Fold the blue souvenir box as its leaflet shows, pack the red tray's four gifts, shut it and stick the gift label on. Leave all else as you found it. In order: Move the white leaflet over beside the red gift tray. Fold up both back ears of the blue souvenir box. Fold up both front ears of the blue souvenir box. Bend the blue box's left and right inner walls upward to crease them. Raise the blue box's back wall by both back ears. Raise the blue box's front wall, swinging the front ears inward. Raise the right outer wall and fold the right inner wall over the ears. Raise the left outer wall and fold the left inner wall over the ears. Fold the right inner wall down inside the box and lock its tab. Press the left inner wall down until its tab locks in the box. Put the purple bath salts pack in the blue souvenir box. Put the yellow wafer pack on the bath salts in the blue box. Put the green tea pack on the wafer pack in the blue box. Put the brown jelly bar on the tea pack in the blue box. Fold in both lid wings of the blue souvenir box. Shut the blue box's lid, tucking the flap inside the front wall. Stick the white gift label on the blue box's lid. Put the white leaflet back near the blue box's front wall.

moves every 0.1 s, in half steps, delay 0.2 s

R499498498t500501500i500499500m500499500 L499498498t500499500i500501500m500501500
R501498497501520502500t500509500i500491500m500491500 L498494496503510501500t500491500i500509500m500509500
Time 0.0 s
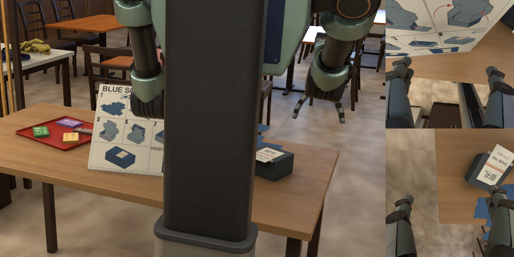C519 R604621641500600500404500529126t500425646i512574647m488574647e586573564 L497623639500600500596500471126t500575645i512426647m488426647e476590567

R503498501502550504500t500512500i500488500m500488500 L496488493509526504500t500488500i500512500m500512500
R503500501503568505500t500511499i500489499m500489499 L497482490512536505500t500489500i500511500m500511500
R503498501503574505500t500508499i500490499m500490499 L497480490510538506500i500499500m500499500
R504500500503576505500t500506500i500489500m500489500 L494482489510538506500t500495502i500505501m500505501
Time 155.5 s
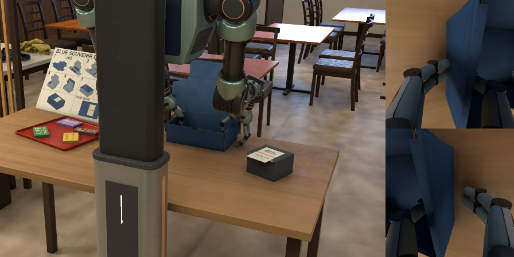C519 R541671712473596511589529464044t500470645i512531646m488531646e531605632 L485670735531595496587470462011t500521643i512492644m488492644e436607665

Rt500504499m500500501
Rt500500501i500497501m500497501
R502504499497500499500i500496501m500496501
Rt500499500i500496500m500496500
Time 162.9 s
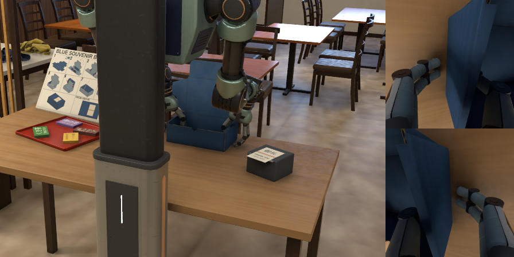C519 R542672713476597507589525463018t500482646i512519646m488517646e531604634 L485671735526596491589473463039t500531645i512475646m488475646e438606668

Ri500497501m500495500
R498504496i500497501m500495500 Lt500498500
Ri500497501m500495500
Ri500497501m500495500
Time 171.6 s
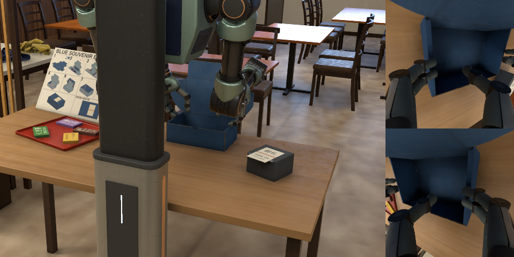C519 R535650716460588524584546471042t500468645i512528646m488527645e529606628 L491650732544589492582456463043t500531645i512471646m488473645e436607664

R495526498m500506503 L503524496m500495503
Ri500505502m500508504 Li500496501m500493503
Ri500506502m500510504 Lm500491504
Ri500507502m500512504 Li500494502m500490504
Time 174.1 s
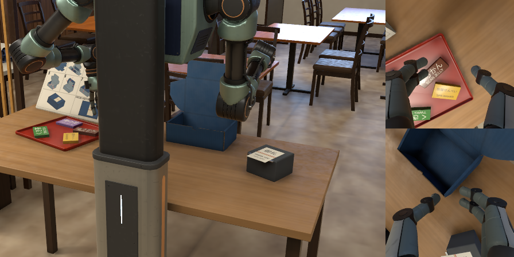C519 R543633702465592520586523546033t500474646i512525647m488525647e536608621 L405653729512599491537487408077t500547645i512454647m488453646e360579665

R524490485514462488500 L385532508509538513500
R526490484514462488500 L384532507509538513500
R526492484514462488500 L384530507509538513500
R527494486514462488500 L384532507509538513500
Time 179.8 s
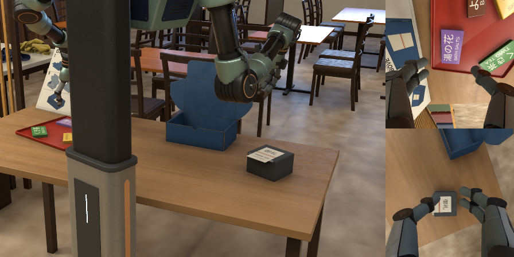C519 R561605663478593528565492576033t500474646i512525647m488525647e532584587 L373652756489599508450502413070t500544645i512457647m488457646e362550687

Lt500499500i500501500m500501500
hold
hold
hold
hold
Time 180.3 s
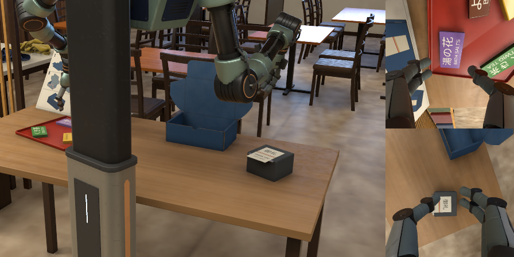C519 R561605663478593528565492576033t500474646i512525647m488525647e532584587 L373654756489599509450502413065t500542645i512459647m488460646e363552687

L501496497
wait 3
L499522498495500494500t500501500m500499500
L499546498492500489500
L501552497492502489500
L500544500493502490500
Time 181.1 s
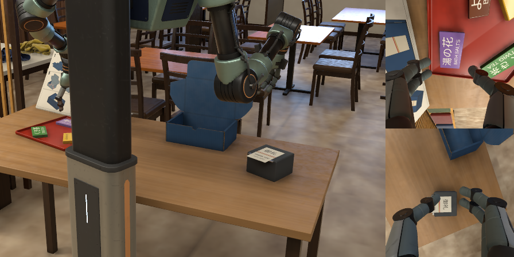C519 R561605663478593529565492576033t500474646i512525647m488525647e532584587 L373657756492599506450501413066t500542645i512459647m488459646e368557687

L501538497495500494500
L501530497498500496500
L498526496499500498500
L498524496498500496500
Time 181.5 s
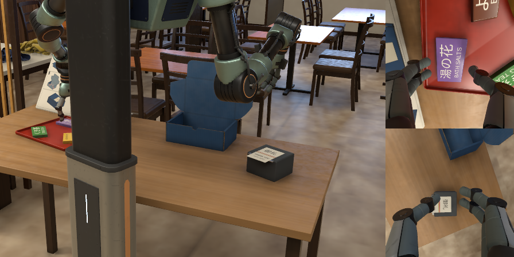C519 R561605663478593528565492576033t500474646i512525647m488525647e531584587 L373668756499600501449500414066t500542645i512459647m488459646e377563691

L501514497
hold
hold
hold
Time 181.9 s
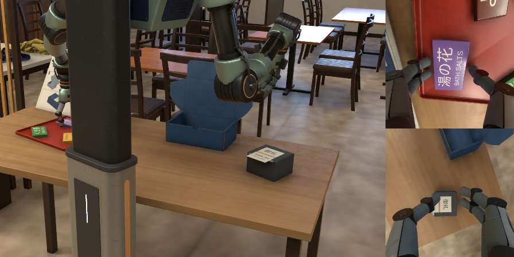C519 R561605663478593528565492576033t500474646i512525647m488525647e532584587 L373672756500600500449500414066t500542645i512459647m488459646e382564694

Lt500496500i500504500m500504500
Lt500495500i500505500m500505500
Lt500495500i500505500m500505500
Lt500495500i500505500m500505500
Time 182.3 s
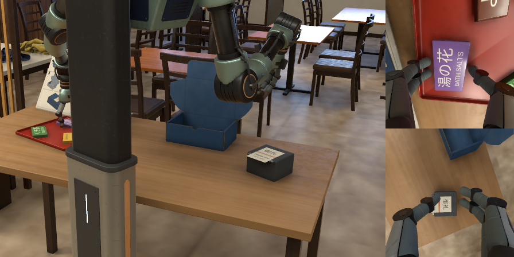C519 R561605663478593528565492576033t500474646i512525647m488525647e532584587 L373672756500600500449500414063t500541645i512461647m488461646e382564694

Lt500495500i500505500m500505500
Lt500501500i500501500m500505500
Lt500497500i500502500m500502500
Lt500493499i500504499m500503499
Lt500489498i500506499m500505499
Lm500506499
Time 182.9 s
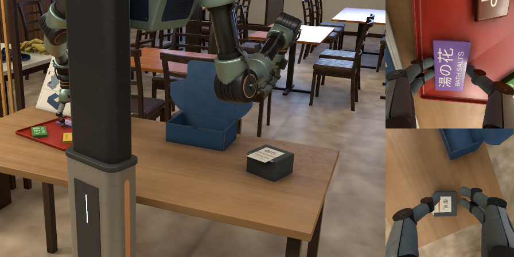C519 R561605663478593528565492576033t500474646i512525647m488525647e531584587 L373672756500600500449500414054t500537645i512465647m488465646e382564694

L499494498i500508499m500507499
L499476498502500504500t500491499
L499456498505502506500
L501438497505508504500
L504424495504518503500
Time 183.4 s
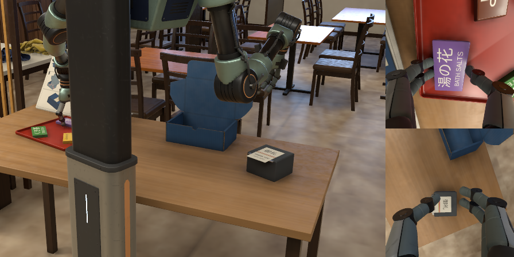C519 R561605663478593528565492576033t500474646i512525647m488525647e532584587 L373667757498600502449500414053t500536645i512465647m488465646e376562690

L528418492502530499500
L554424487498542496500
L584446483497548495500
L603472480497546495500
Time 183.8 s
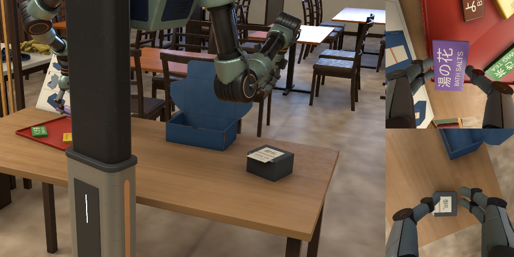C519 R560605663478593528565492576033t500474646i512525647m488525647e532584587 L377653756498600504435501424053t500536645i512465647m488465646e362550688

L612484477497548495500
L614486476498548496500
L612488477498548496500
L609488479497546495500
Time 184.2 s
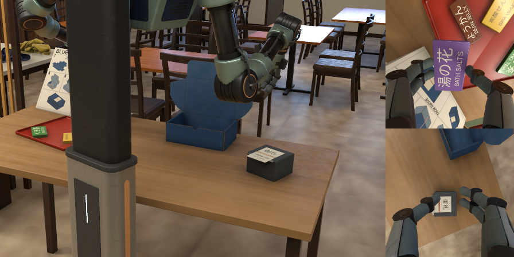C519 R561605663478593528565492576033t500474646i512525647m488525647e532584587 L399647751502600502412502452053t500536645i512465647m488465646e366556686

L609488479499546494500
L611488478499546494500
L611488478498546496500
L612488477498548496500
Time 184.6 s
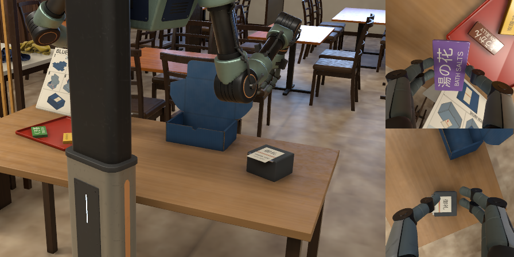C519 R561605663478593528565492576033t500474646i512525647m488525647e531584587 L423645747505600499401505485053t500536645i512465647m488465646e378568683

L611490476498548496500
L611490476497546495500
L610494474498538496500
L610496472501526497500
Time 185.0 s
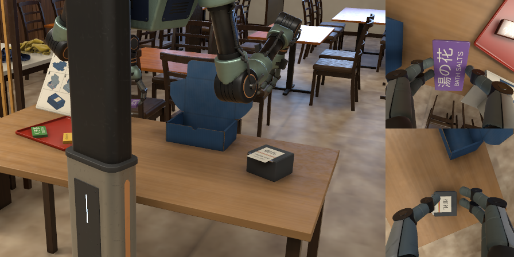C519 R561605663478593528565492576033t500474646i512525647m488525647e531584587 L447643742507600495403508521053t500536645i512465647m488465646e399579680

L608500468501514497500
L607502467
L609502468
L608502468
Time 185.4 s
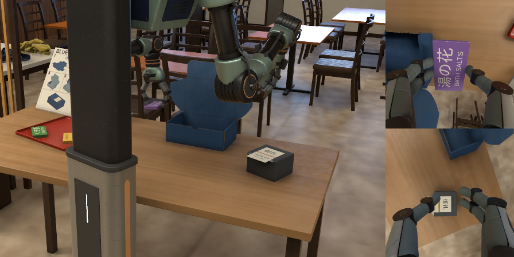C519 R561605663478593528565492576033t500474646i512525647m488525647e531584587 L471643736508599494408510537053t500536645i512465647m488465646e422583675

L608510468
L601522472
L574550482501500502500
L545576492
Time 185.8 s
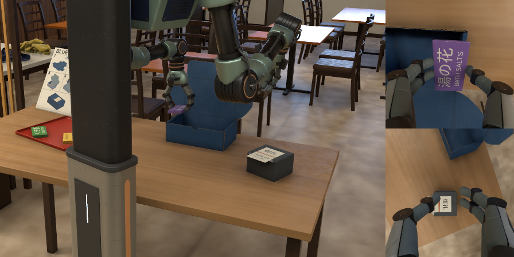C519 R561605663478593528565492576033t500474646i512525647m488525647e531584587 L498646728508599494408510537053t500536645i512465647m488465646e442581671

L518580500505500504500
L504570503508500507500
L498556501508500507500
L498544501507500505500
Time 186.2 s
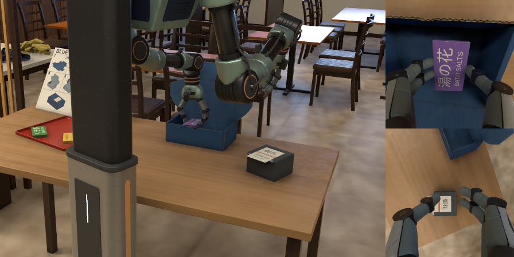C519 R561605663478593529565492576033t500474646i512525647m488525647e531584587 L504661728504600495408506538053t500536645i512465647m488465646e450577676

L500534500505500504500
L499524498
L497512499
hold
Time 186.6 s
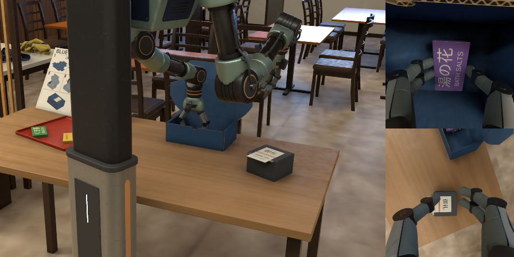C519 R561605663478593529565492576033t500474646i512525647m488525647e531584587 L504671728500600499407500538053t500536645i512465647m488465646e455573680

hold
L497498499501500502500t500493499i500506499m500505499
Lt500498500i500502500m500502500
Lt500501500i500499500m500499500
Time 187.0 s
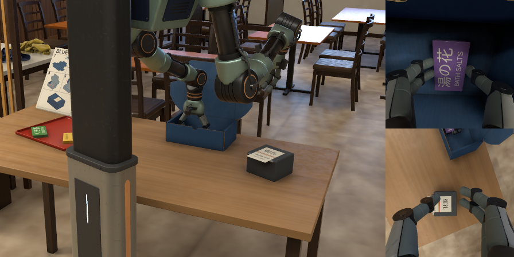C519 R561605662478593529565492576033t500474646i512525647m488525647e531584587 L504672728500600500407500538053t500536645i512465647m488465646e455573680

Lt500502500i500498500m500498500
Lt500503500i500497500m500496500
Lt500504500i500496500m500496500
Lt500511500i500488500m500488500
Lt500511500i500485500m500489500
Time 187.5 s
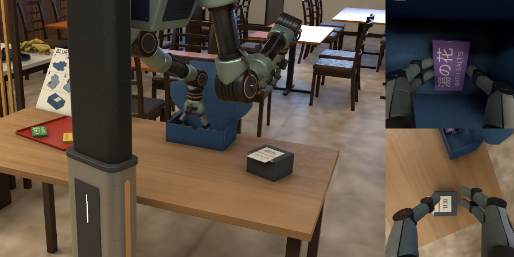C519 R561605663478593529565492576033t500474646i512525647m488525647e531584587 L504672728499600500407499538060t500539645i512463647m488462646e455573680

Li500485499
Lt500504500i500489499m500496500
L497498499i500498500
Li500503500
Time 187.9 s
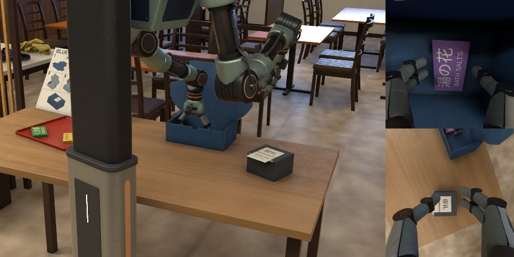C519 R561605663478593529565492576033t500474646i512525647m488525647e531584587 L504672728499600500407499538083t500550646i512448646m488452646e455573680

L497496499m500499500
L497482499499500498500i500503500m500499500
L496462497497500495500
L496442497496500493500
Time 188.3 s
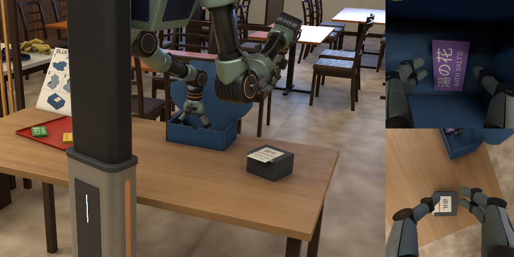C519 R561605663478593529565492576033t500474646i512525647m488525647e531584587 L504671728499600500407500538084t500550646i512449646m488451647e454574679

L492426497493500490500
L487412496489500488500
L476410497489500488500
L444438509494500492500
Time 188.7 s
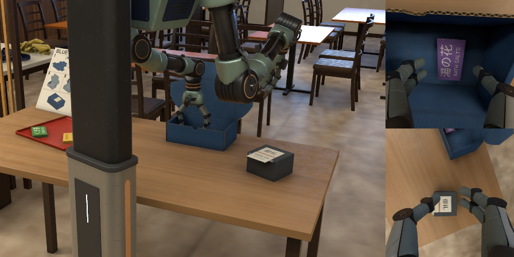C519 R561605663478593529565492576033t500474646i512525647m488525647e531584587 L503658728506600496408507538083t500551646i512450646m488450647e447579673

L407468524496498497500
L390484528500496500500
L389486529502492504500
L390486528503486505500
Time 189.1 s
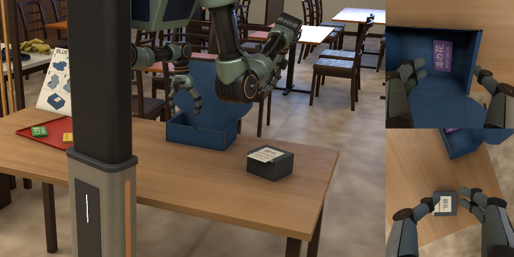C519 R561605662478593529565492576033t500474646i512525647m488525647e531584587 L489647731511599492408513536084t500551646i512450646m488450647e431583673

L390486526504482507500
L390488519505482506500
L387492509505482506500
L390500492505482506500
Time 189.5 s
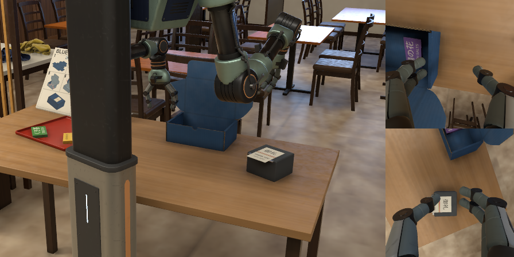C519 R561605663478593529565492576033t500474646i512525647m488525647e531584587 L465644737507600496404508526084t500551646i512450646m488450647e410582676

L390508476505482506500
L393512464504482507500
L396514457504480507500
L398514456506482508500
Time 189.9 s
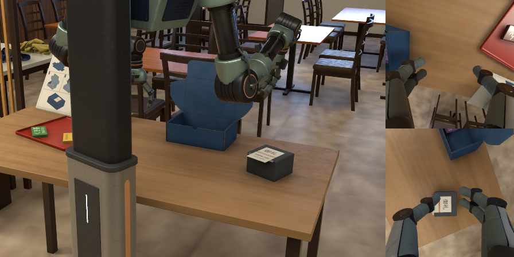C519 R561605663478593528565492576033t500474646i512525647m488525647e532584587 L441645735503600500401503513084t500551646i512450646m488450647e386576673

L397516455506482508500
L395516455505482506500
L398514456505482506500
L398514456504482507500
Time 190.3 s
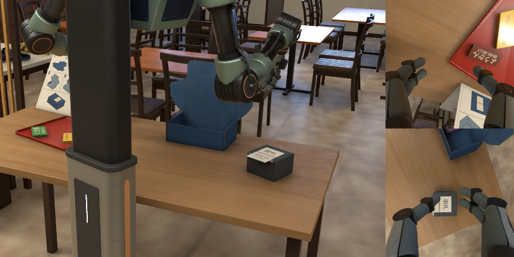C519 R561605663478593529565492576033t500474646i512525647m488525647e532584587 L418648726497600505400497499084t500551646i512450646m488450647e364562670

L398514456504482507500
L395516455505480506500
L405514457505482506500
L440506472
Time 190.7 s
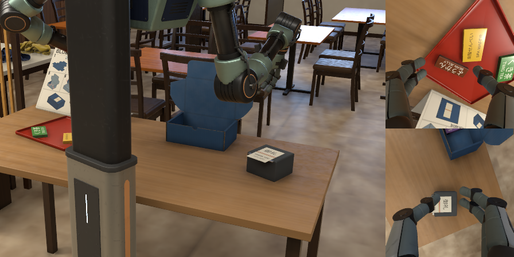C519 R561605663478593528565492576033t500474646i512525647m488525647e532584587 L395652717492599507401493485084t500551646i512450646m488450647e351544671

L479500491501496502500
hold
hold
hold
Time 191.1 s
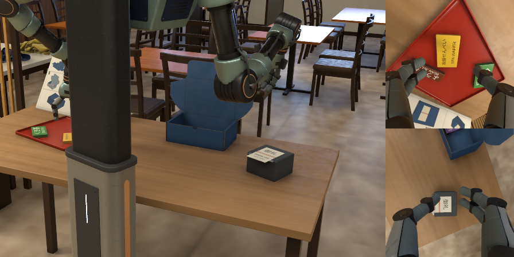C519 R561605663478593528565492576033t500474646i512525647m488525647e532584587 L385654713489599509403491478084t500551646i512450646m488450647e349539672

hold
L499522498495502496500t500499500i500502500m500502500
L499546498492502489500t500493500i500507500m500506500
L501554497491500487500t500498500i500503500m500503500
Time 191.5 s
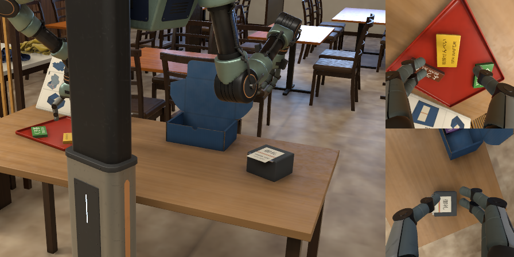C519 R561605663478593528565492576033t500474646i512525647m488525647e532584587 L385654713489599508403491478083t500551646i512450646m488450647e349541671

L499546498493500490500t500501500i500500501m500499500
L501538497496500493500i500498500m500498500
L501530497498500496500
L499526498498500496500
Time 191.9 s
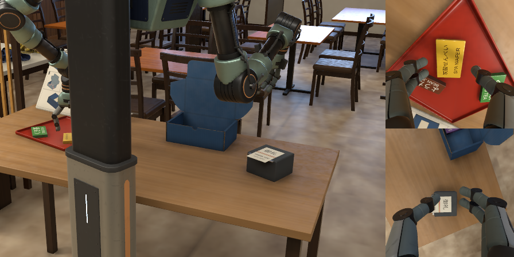C519 R561605663478593528565492576033t500474646i512525647m488525647e532584587 L385666713498600501402498479080t500549646i512452647m488452647e355552665

L499524498
L501516497499500498500
hold
hold
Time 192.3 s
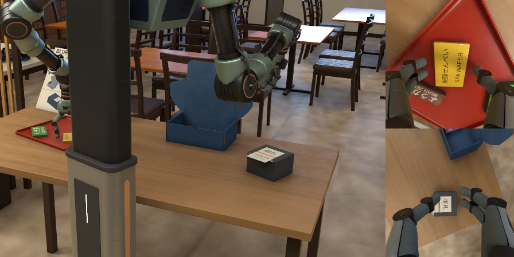C519 R561605663478593528565492576033t500474646i512525647m488525647e532584587 L385672713500600500402500479080t500550646i512452646m488452647e358557663

hold
Lt500494500i500505500m500505500
hold
Li500506500m500505500
Li500505500m500505500
Lt500499500i500505500m500505500
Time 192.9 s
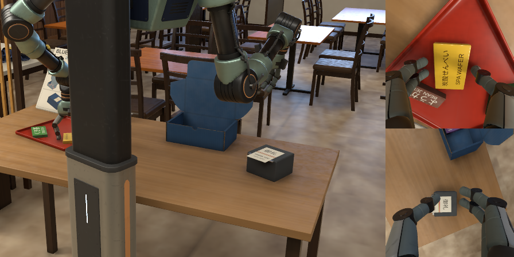C519 R561605663478593528565492576033t500474646i512525647m488525647e532584587 L385672713500600500402500479072t500545646i512456646m488456646e358557663

Lt500496500i500505500m500505500
Li500505500m500505500
Lt500495500i500505500m500505500
Lt500495500i500505500m500505500
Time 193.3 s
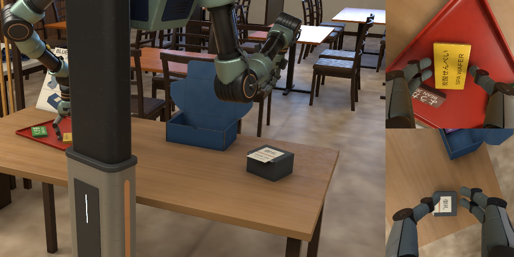C519 R561605663478593528565492576033t500474646i512525647m488525647e532584587 L385672713500600500402500479064t500542646i512462646m488461647e358557663

Lt500495500i500505500m500505500
Lt500499500i500505500m500505500
Lt500498500i500501500m500501500
Lt500494499i500503500m500503500
Lt500490498i500505499m500505499
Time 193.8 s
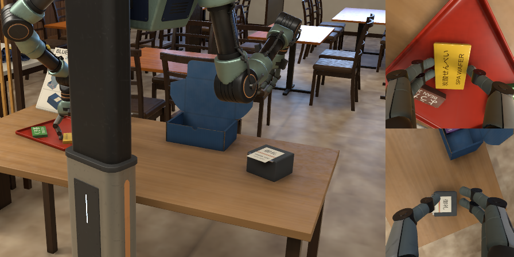C519 R561605663478593528565492576033t500474646i512525647m488525647e532584587 L385672713500600500402500479055t500539646i512467647m488467647e358557663

Lt500490498i500506499m500506499
Lt500490499i500507499m500508499
Li500508499
Lt500491499
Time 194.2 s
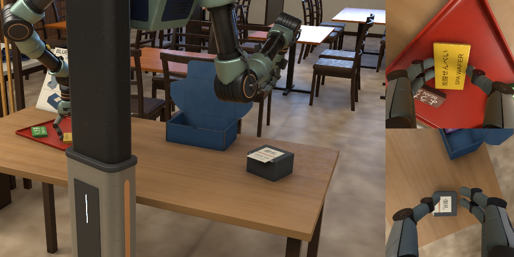C519 R561605663478593528565492576033t500474646i512525647m488525647e532584587 L385672713500600500402500479053t500536645i512467647m488467647e358557663

hold
hold
L499488498501500502500
L499470498503500505500
L499452498505502504500
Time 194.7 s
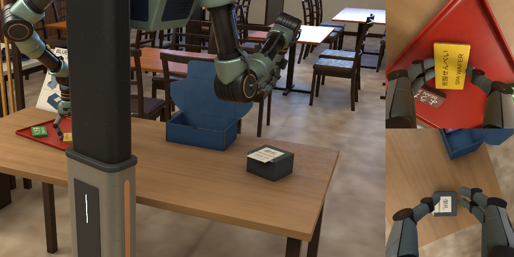C519 R561605663478593528565492576033t500474646i512525647m488525647e532584587 L385671713500600500402500479052t500536646i512467647m488467647e358556664

L499436498505504504500
L511426503503510501500
L531418511499516498500
L558430519495520496500
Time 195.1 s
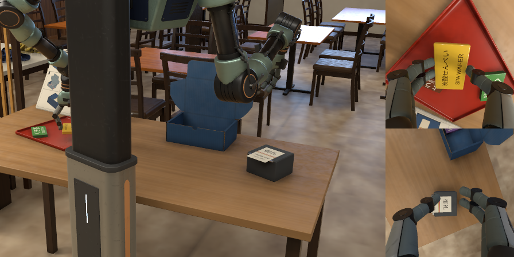C519 R561605663478593529565492576033t500474646i512525647m488525647e532584587 L386658713497600503401498483052t500536646i512467647m488467647e350542671

L586456531495522496500
L600478540497520495500
L604486538497520495500
L604486538498520496500
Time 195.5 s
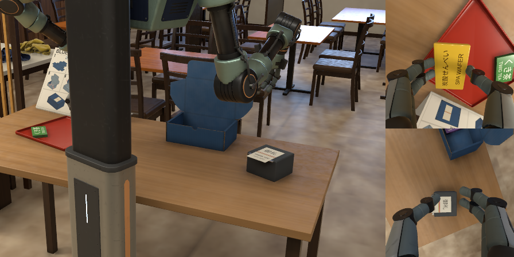C519 R561605663478593528565492576033t500474646i512525647m488525647e532584587 L402648720500600501400500498052t500536646i512467647m488467647e353543677

L605488540498520496500
L608488543497522495500
L605488542497522495500
L605488540498520496500
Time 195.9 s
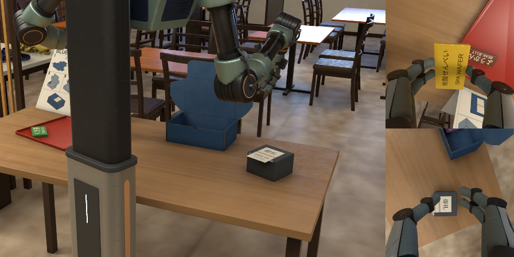C519 R561605663478593528565492576033t500474646i512525647m488525647e531584587 L425645729504600498401504514052t500536646i512467647m488467647e371567674

L604488536500520496500
L608488529499520494500
L610490519497520495500
L610494503498516496500
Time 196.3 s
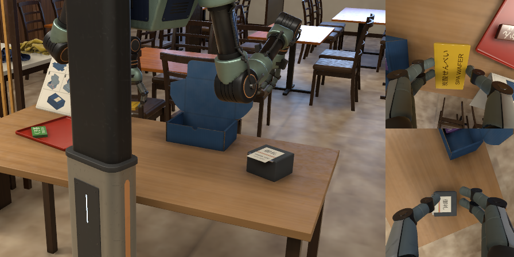C519 R561605663478593528565492576033t500474646i512525647m488525647e531584587 L449643737507600495405508529052t500536646i512467647m488467647e396579677

L612498486499510498500
L610502474
L606502469502502499500
L607502467
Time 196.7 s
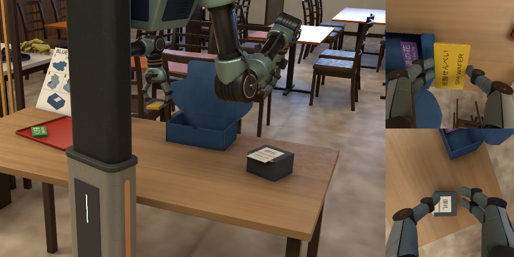C519 R561605663478593528565492576033t500474646i512525647m488525647e531584587 L473643736508599493407510537052t500536646i512467647m488467647e421583676

L608504468
L597524474
L580552481
L557570488504500503500
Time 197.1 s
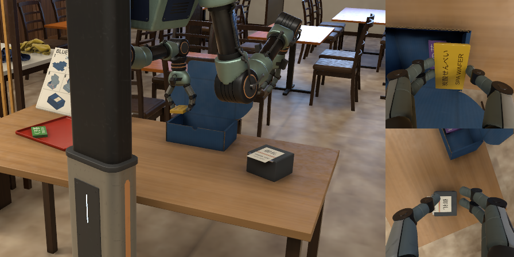C519 R561605662478593529565492576033t500474646i512525647m488525647e531584587 L496646729508599494408510537052t500536646i512467647m488467647e441581672

L526572498506500508500
L505564502509500509500
L500554500508498507500
L499542498505498504500
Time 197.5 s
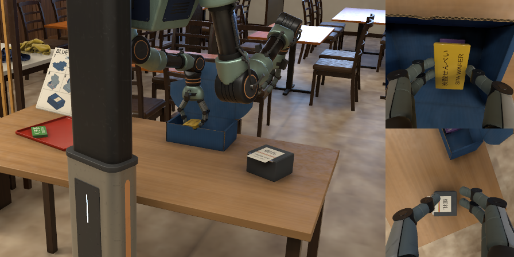C519 R561605663478593529565492576033t500474646i512525647m488525647e531584587 L504662728503600497407504538052t500536646i512467647m488467647e451577675

L498530501504500503500
L498518501
hold
hold
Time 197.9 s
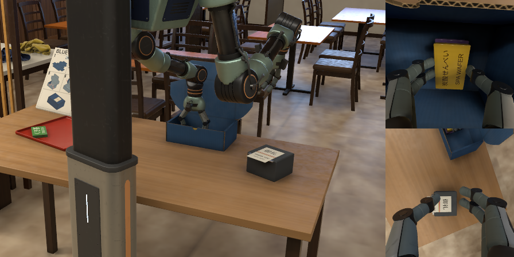C519 R561605663478593529565492576033t500474646i512525647m488525647e531584587 L505669728500600500407500537052t500536646i512467647m488467647e454575678

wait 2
L497500499t500495499i500504499m500504499
Lt500501500i500501500m500501500
Lt500501500i500498500m500498500
Lt500502500i500497500m500497500
Lt500503500i500496500m500496500
